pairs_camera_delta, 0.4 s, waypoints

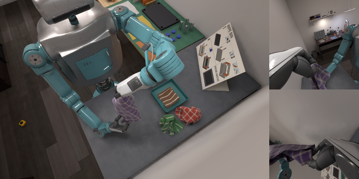R -54 151 809, 38 -83 -40, 81 51 -29, 9, tips 16 30 124, 16 64 125, 6 43 74. L -49 0 568, -28 15 95, 78 -54 32, 0, tips 16 -43 122, 20 -56 125, 5 -54 124. Base. Camera 1781, -5 -44 -90

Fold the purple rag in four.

R: position x=+2 y=-2 z=-5 rotation rx=+0.2 ry=+0.0 rz=-0.4 grip=-9 thumb thumb_x=+0 thumb_y=+4 thumb_z=+0 index index_x=+0 index_y=-3 index_z=+0 middle middle_x=-1 middle_y=+0 middle_z=+0 | L: position x=+0 y=+0 z=+0 rotation rx=+0.1 ry=+0.0 rz=-0.4 thumb thumb_x=+3 thumb_y=-19 thumb_z=-9 index index_x=+0 index_y=+16 index_z=-7 middle middle_x=+0 middle_y=+6 middle_z=-3 | base forward=+0 left=+0 turn_left=+0.0
